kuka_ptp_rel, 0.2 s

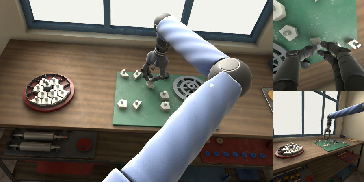R joints 107 40 -117 76 -71 20 57, 922 -382 79, 4 11 -99, 35 93 12, 3, tips 0 -14 176, 15 15 178, -15 7 177. Torso joints 599. Base. Camera -4 -320 986, 67 1 -74, 9 -99 7

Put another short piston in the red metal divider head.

PTP_REL {A1 2.16, A2 -0.67, A3 0.49, A4 2.43, A5 -1.07, A6 0.50, A7 3.80}
GRIP(0.0)
